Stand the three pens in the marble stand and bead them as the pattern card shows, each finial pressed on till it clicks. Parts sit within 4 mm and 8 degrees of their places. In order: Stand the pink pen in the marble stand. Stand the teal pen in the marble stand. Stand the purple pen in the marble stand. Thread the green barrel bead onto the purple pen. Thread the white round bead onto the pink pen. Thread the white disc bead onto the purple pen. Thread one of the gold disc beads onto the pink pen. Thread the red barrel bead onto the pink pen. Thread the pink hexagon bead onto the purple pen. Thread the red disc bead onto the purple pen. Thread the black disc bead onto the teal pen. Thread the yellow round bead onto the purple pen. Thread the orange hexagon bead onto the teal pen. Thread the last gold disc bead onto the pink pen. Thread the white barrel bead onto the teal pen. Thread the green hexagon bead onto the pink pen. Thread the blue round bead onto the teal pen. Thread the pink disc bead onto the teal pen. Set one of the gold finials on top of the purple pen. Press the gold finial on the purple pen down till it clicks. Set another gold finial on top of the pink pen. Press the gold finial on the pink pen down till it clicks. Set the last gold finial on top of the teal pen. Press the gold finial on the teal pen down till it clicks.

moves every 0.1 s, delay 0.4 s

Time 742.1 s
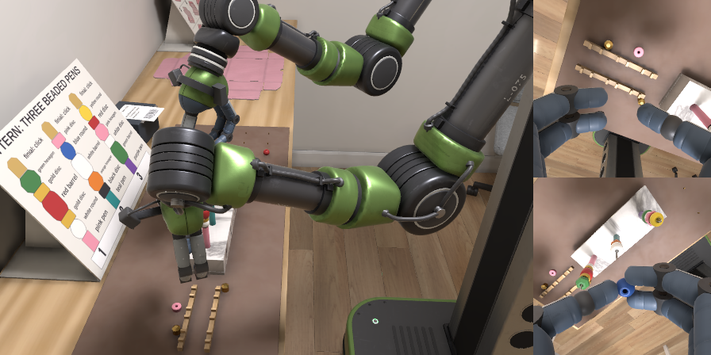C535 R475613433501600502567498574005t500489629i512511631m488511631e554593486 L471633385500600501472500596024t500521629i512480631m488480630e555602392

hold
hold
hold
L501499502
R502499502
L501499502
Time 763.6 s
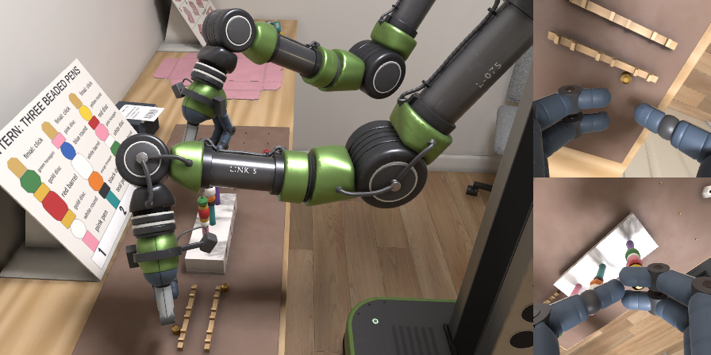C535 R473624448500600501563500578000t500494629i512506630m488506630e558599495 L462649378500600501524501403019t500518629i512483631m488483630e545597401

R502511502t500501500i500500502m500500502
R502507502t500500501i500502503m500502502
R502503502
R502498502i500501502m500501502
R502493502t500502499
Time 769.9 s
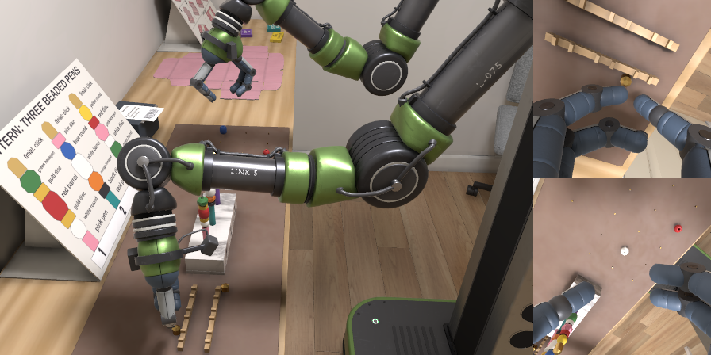C535 R478615494500600500580500560045t500469629i512530631m488530631e566605512 L463650378500600501524501403000t500520645i512495639m488514607e545597401

Li500496504
Li500497503
hold
hold
hold
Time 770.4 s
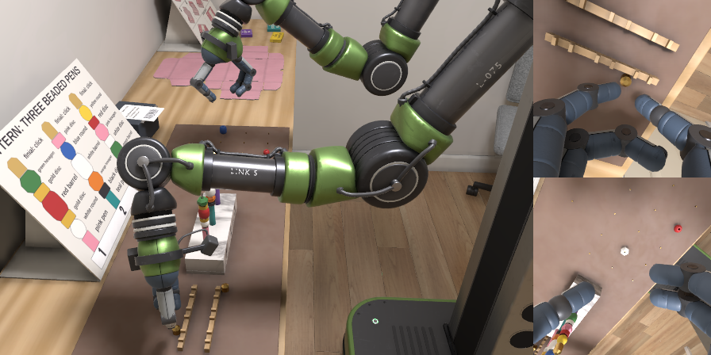C535 R478615494500600500580500560045t500469629i512530631m488530631e566605512 L463650378500600501524501403000t500521645i512489645m488522598e545597401

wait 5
L501507501499500500500
L501515501
L501520501
L501519500
L501516500
L501513500
L501508500
hold
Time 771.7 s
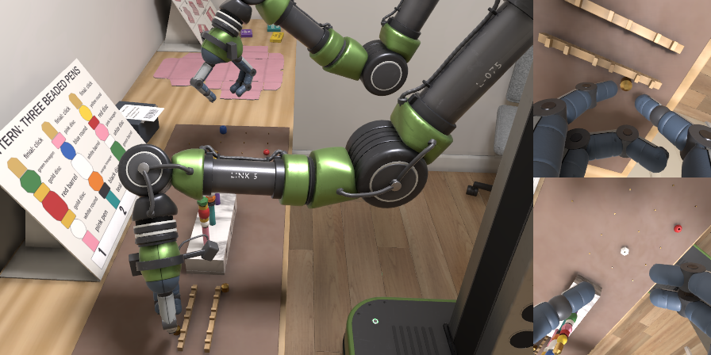C535 R478615494500600500580500560045t500469629i512530631m488530631e566605512 L463654378500600500524500403000t500521645i512487647m488522598e545597401

hold
hold
Lt500498501i500503500
hold
Lt500498501
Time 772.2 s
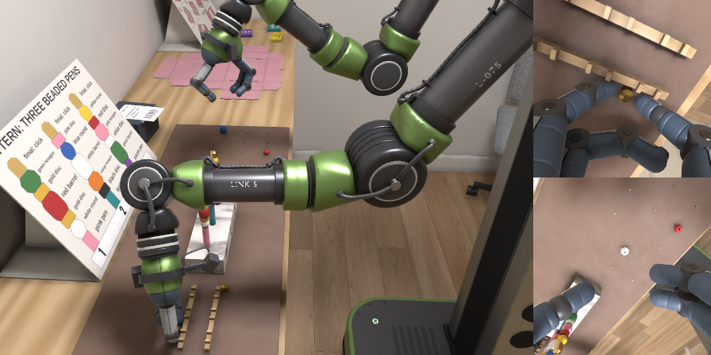C535 R478615494500600500580500560045t500469629i512530631m488530631e566605512 L463659378500600500524500403000t500521645i512487647m488522598e545597401

L501500501t500498501i500503500
L501500501t500498501
Lt500498501
Lt500497501
Lt500496500
hold
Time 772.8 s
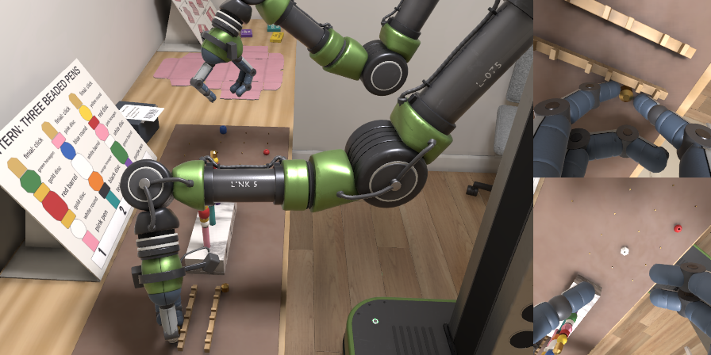C535 R478615494500600500580500560045t500469629i512530631m488530631e566605512 L463659378500600500524500403000t500519647i512491647m488522598e545597401

hold
Lt500493498
Li500501499
Lt500493498
Lt500493498
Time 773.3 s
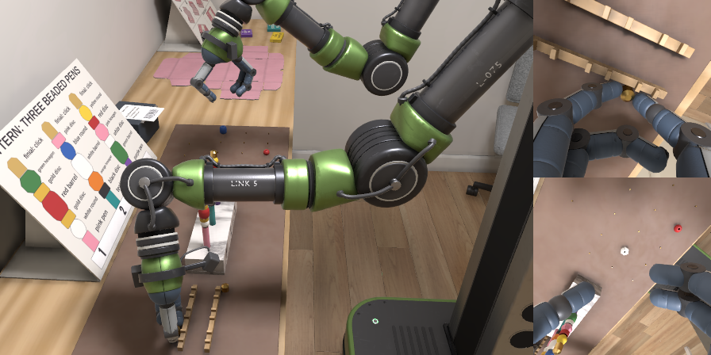C535 R478615494500600500580500560045t500469629i512530631m488530631e566605512 L463659378500600500524500403000t500519648i512491647m488522598e544597401

Lt500493498i500503499
Lt500493498i500504499
Lt500493497i500505498
Lt500493497
Lt500493497
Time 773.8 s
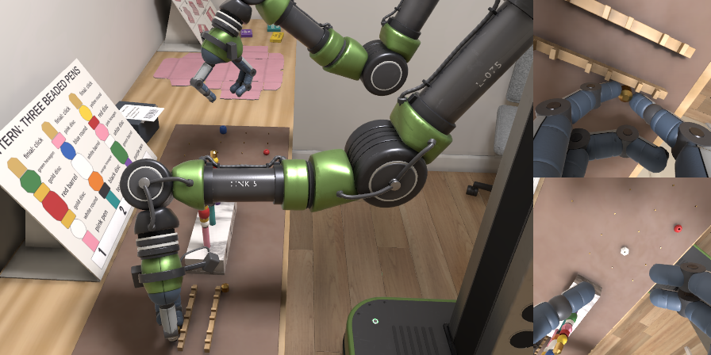C535 R478615494500600500580500560045t500469629i512530631m488530631e566605512 L463659378500600500524500403000t500515647i512490647m488522598e545597401

hold
Li500505498
hold
hold
L501492501
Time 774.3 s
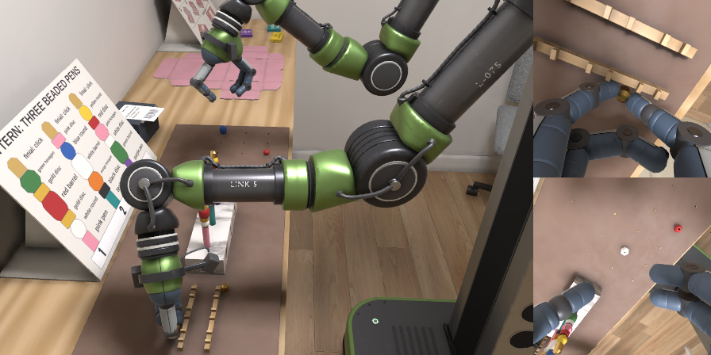C535 R478615494500600500580500560045t500469629i512530631m488530631e566605512 L463659378500600500524500403000t500512646i512489647m488522598e545597401

L500485501
L498477501
L494475501
L485482502
L478493503
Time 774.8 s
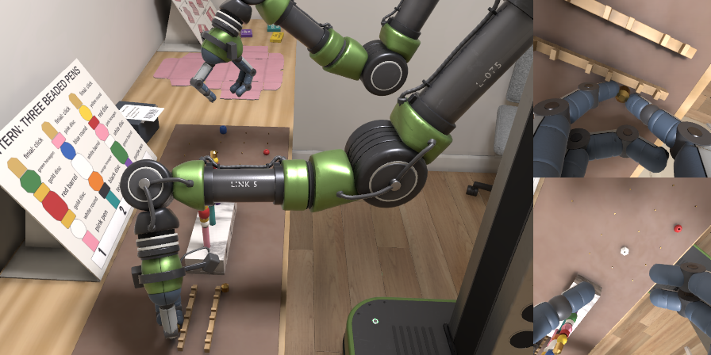C535 R478615494500600500580500560045t500469629i512530631m488530631e566605512 L463658378500600500524500403000t500511646i512488647m488522598e545597401

L480507502
L487518502
L496521501
L500518501
L501510500
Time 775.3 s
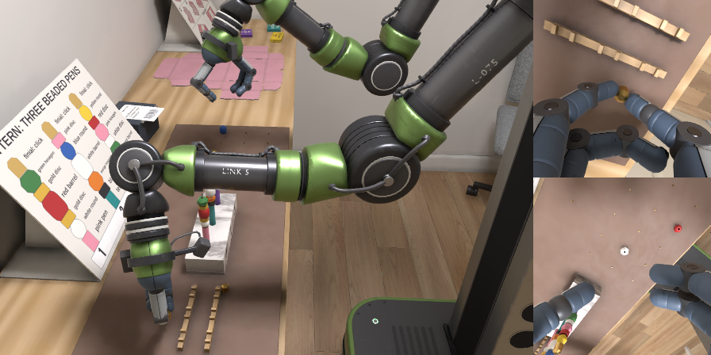C535 R478615494500600500580500560045t500469629i512530631m488530631e566605512 L459652379500600500524500403000t500511645i512488647m488522598e541594401

hold
L501500500500500501500
hold
hold
hold
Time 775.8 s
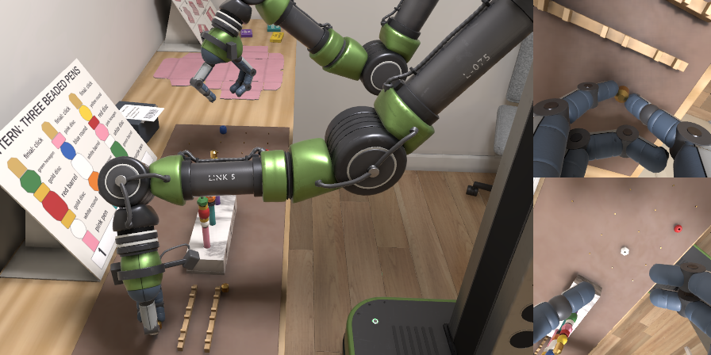C535 R478615494500600500580500560045t500469629i512530631m488530631e566605512 L455659379500600500524500403000t500511645i512488647m488522598e537591401

Lt500502500i500498500
hold
Li500498500
Lt500502499i500498500
Lt500502499i500497500
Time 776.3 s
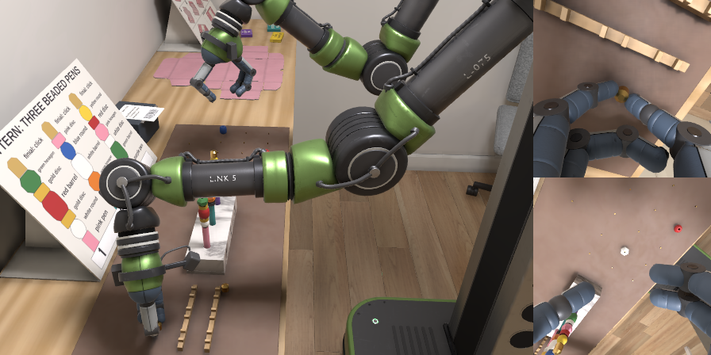C535 R478615494500600500580500560045t500469629i512530631m488530631e566605512 L455659379500600500524500403000t500511645i512488647m488522598e537592401

Lt500503500
Lt500505501
Li500498500
hold
Li500499499
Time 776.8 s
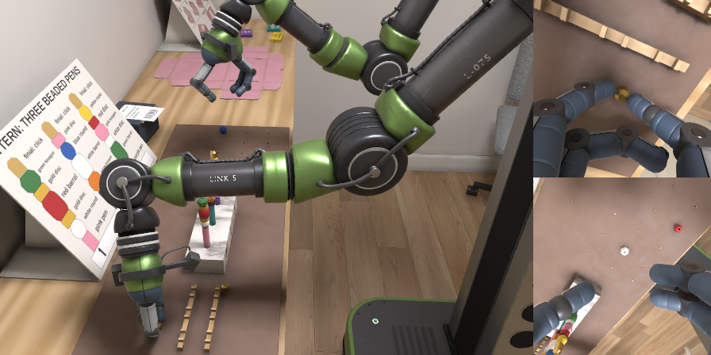C535 R478615494500600500580500560045t500469629i512530631m488530631e566605512 L455659379500600500524500403000t500514645i512485648m488522598e537592401

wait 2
L501491500t500517493i500482489m500474526
L500482501t500514484i500486484m500458533
L497472505500502500500
L494466509500505500500t500500490i500501493
L493463510499508500500t500493496i500507498
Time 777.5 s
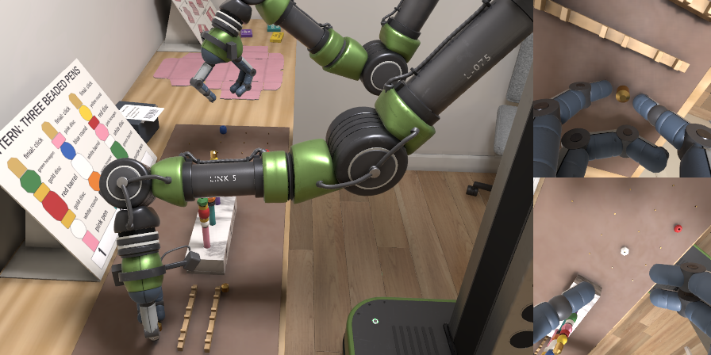C535 R478615494500600500580500560045t500469629i512530631m488530631e566605512 L455659379500600500524500403001t500519646i512482646m488521598e537592401

L495465507499509500500t500491499i500506499
L502473499499510500500t500495499i500506499
L509485492498509499500t500495500i500505500
L514505488498509499500t500499499i500502499m500501499
L514522490498509499500t500498500i500502500m500499500
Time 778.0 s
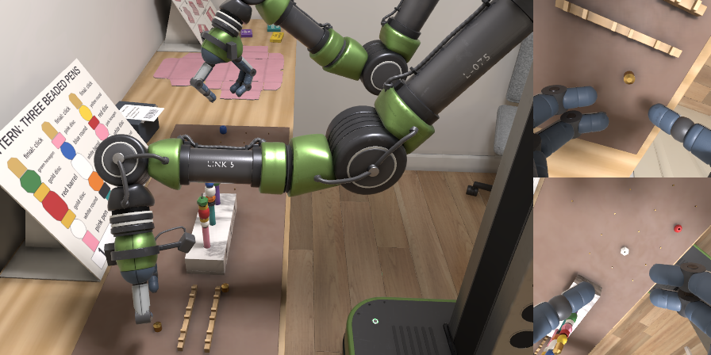C535 R478615494500600500580500560045t500469629i512530631m488530631e566605512 L453649381499600500520500402036t500529630i512473631m488481630e537591402

L510530493498507500500m500501500
L506529497499505500500m500500501
R501500501 L503519499t500498500i500501500m500501500
Lt500499500m500499500
hold
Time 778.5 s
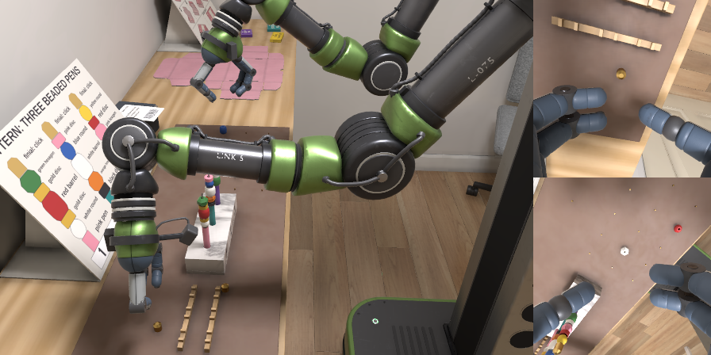C535 R478615494500600500580500560045t500469629i512530631m488530631e566605512 L456647378500600498505498400026t500522629i512479630m488480630e542595402

hold
hold
L500505502
L500512503499500500500t500498499i500502499m500502499
L500521503t500498500i500502500m500503500
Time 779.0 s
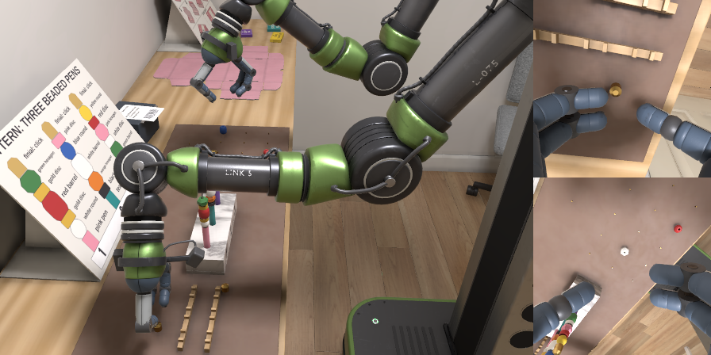C535 R478615494500600500580500560045t500469629i512530631m488530631e566605512 L457653378500600497502497400024t500521629i512480630m488480631e543596402

L501525502i500501500m500501500
L501523502t500497499i500502499m500502499
L501517501500500501500t500499500i500501500m500501500
L501509501t500498499i500502499m500502499
L501504500t500501501i500500501m500500501
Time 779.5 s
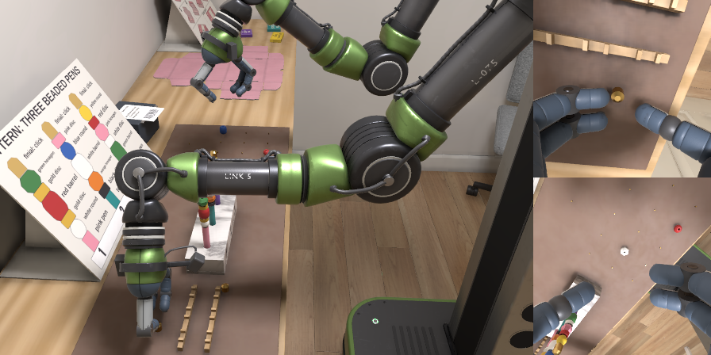C535 R478615494500600500580500560045t500469629i512530631m488530631e566605512 L457657378500600496502496400021t500519629i512482630m488481630e543596402

hold
hold
hold
hold
hold
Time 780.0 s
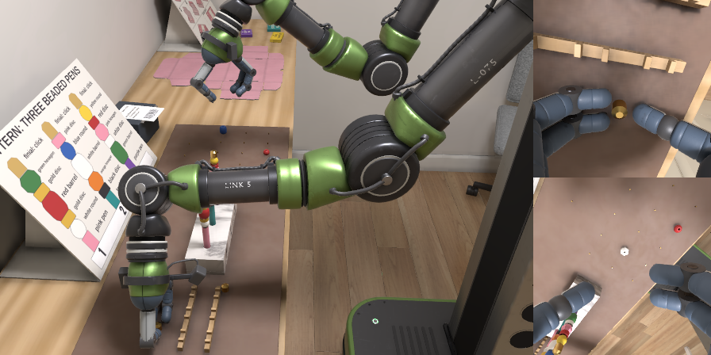C535 R478615494500600500580500560045t500469629i512530631m488530631e566605512 L457663378500600496502496400019t500518629i512482630m488482631e542595402

Lt500495500i500505500m500505500
hold
Lt500495500i500505500m500505500
Lt500495500i500505500m500505500
Lt500495500i500505500m500505500
Lt500495500i500505500m500505500
Lt500501500i500505500m500500499
Li500505500
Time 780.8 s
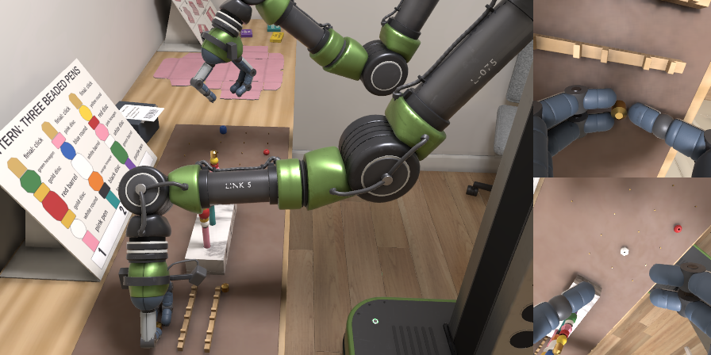C535 R478615494500600500580500560045t500469629i512530631m488530631e566605512 L457663378500600496502496400008t500513629i512488631m488488631e542595402

Lt500498499i500501499m500502499
Lt500496499
hold
Lm500503499
Lt500498499i500501499
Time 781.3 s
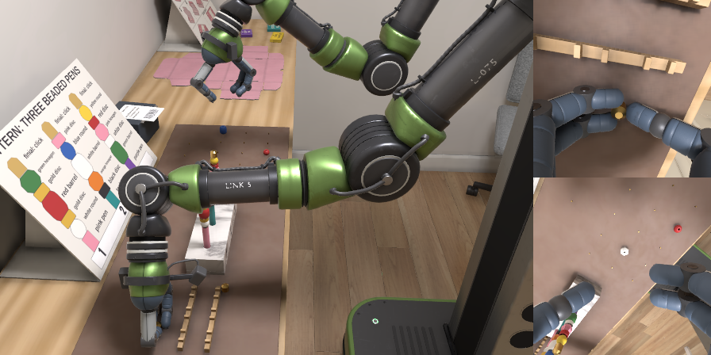C535 R478615494500600500580500560045t500469629i512530631m488530631e566605512 L457663378500600496502496400004t500512629i512493631m488489630e542595402

hold
hold
L501492501
L501482501
L502466506500504500500
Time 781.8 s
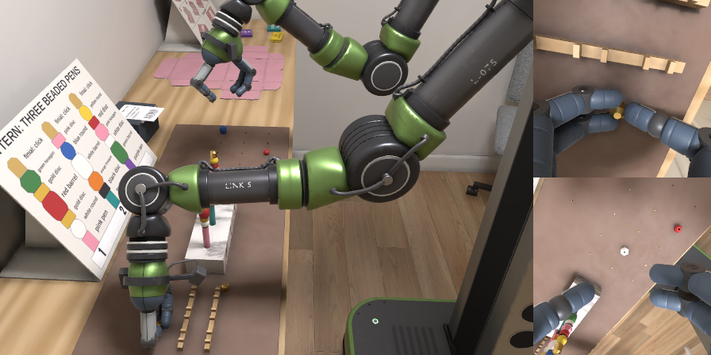C535 R478615494500600500580500560045t500469629i512530631m488530631e566605512 L457663378500600496502496400003t500510629i512492631m488490631e542595402

L504452512501509500500
L508439523502515499500
L511432532503520499500
L513429539503524499500
L514428543503527499500
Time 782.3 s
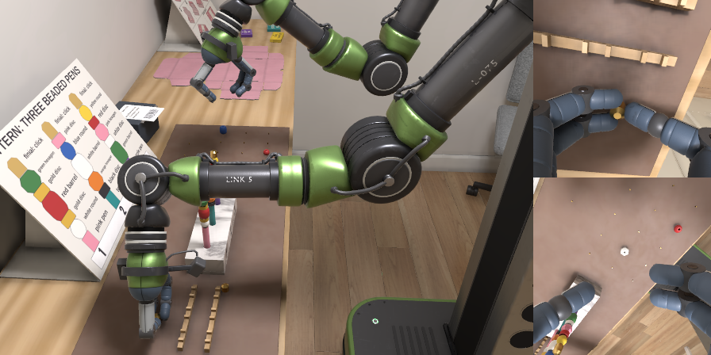C535 R478615494500600500580500560045t500469629i512530631m488530631e566605512 L457655380500600497499497400003t500510629i512492631m488490631e544597403

L516430546502528499500
L518433549501529499500
L521442552500528500500
L523455554500526500500
L523476550500522500500
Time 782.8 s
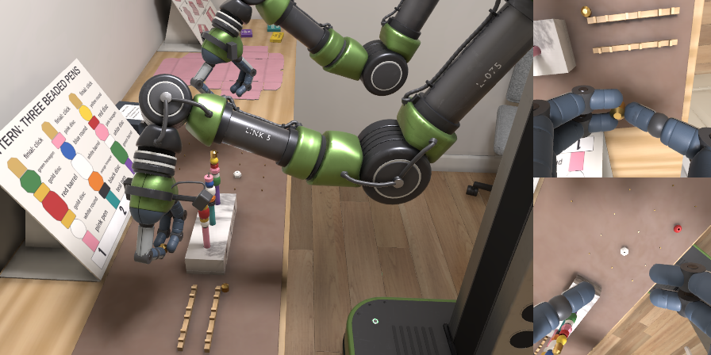C535 R478615494500600500580500560045t500469629i512530631m488530631e566605512 L461627395500600500467500406003t500510629i512492631m488490631e549600407

L521496543500518500500
L515511529500512500500
L509516516500508500500
L504514506
hold
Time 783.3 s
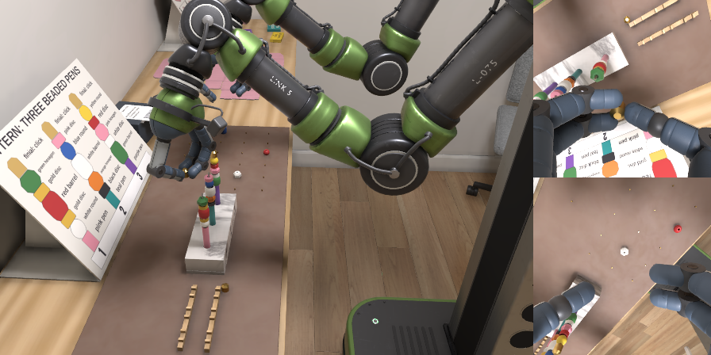C535 R478615495500600500580500560045t500469629i512530631m488530631e566605512 L469611414500600500438500421003t500510629i512492631m488490631e551601413

hold
hold
hold
hold
hold
